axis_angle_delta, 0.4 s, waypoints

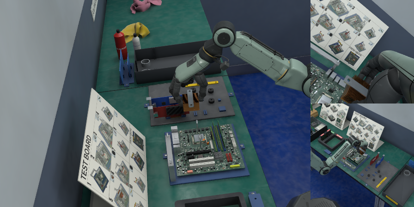R 643 1 172, 1 0 -100, 99 16 1, 50, tips 19 21 149, 31 90 150, 8 90 150, -14 51 67. Base. Camera 490 1070 991, 20 -77 -61, -98 -16 -12

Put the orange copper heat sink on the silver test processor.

position: -2.4 4.1 -4.9; rotation: 0.09 0.11 0.99 3.1; gripper: 3.5; thumb: 0.3 3.2 -0.8; index: -0.2 -1.7 -0.3; middle: -0.1 -1.6 -0.5; ring: 0.0 0.0 0.0
base: 0.0 0.0 0.0
